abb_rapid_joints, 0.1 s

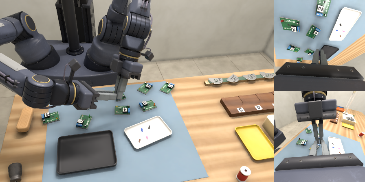R joints -3 70 52 67 -1 60 -98, 448 218 108, -42 80 -43, 80 55 24, 13. L joints 12 1 5 118 -2 35 112, 434 241 99, 43 -25 -87, 80 55 24, 4. Torso joints 383. Camera 1014 278 636, -75 3 -67, 1 100 4
T_ROB_R: MoveAbsJ [-3.1,70.4,51.6,67.0,-0.5,59.6,-98.5], vmax, fine, tool0;
T_ROB_R: g_MoveTo 13.1;
T_ROB_L: MoveAbsJ [11.9,1.2,5.3,118.3,-2.0,34.8,111.8], vmax, fine, tool0;
T_ROB_L: g_MoveTo 4.2;
Set_torso [382.7];

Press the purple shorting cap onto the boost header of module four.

T_ROB_R: MoveAbsJ [-3.3,70.6,51.5,67.1,-0.6,59.2,-98.5], vmax, fine, tool0;
T_ROB_R: g_MoveTo 0.1;
T_ROB_L: g_MoveTo 0.2;
